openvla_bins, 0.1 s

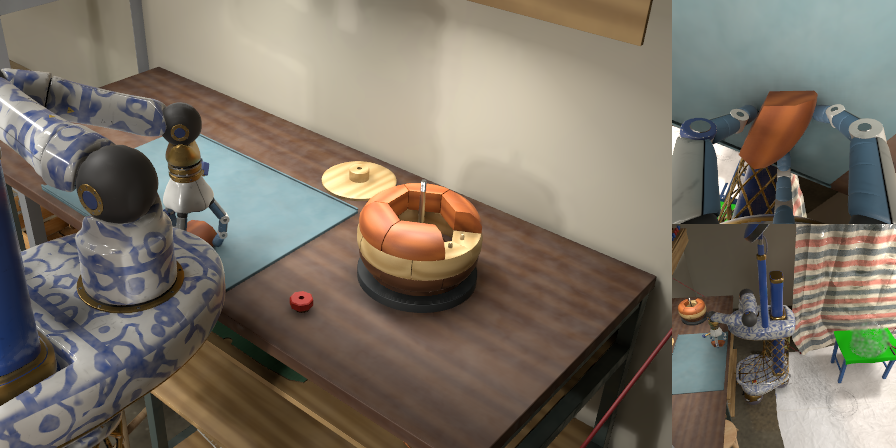R -270 38 1585, 0 84 54, 76 35 -54, 71, tips 0 -43 147, 37 22 147, -38 22 147. Base. Camera 918, 1 -84 -54

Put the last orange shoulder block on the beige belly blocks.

128 128 128 128 128 128 121 128 128 128 128 128 128 129 127 128 128 128 128
